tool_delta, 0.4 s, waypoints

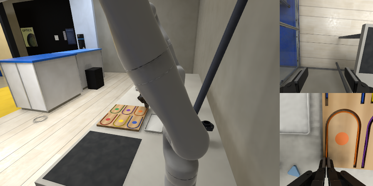R 33 480 978, 10 99 -2, -96 10 26, 2. L -330 296 124, 0 100 0, 21 0 98, 85. Camera 524, -1 36 93, 100 4 0

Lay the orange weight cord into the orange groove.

R497500503501499500498 L500500500
